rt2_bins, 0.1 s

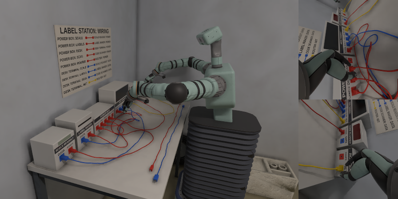R 600 -297 120, 27 -28 -92, 70 72 -1, 11, tips 13 22 104, 13 56 106, 5 37 63. L 561 286 117, 35 22 -91, -55 84 0, 11, tips 13 -23 104, 13 -57 105, 5 -37 62. Base. Camera 125 1261 574, 26 -90 -34, -96 -29 4

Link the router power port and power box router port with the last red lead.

0 123 130 128 128 128 118 219 128 128 128 128 128 128 128 128 128 125 146 128 128 128 141 219 128 128 128 128 128 128 128 128 128 128 128 128
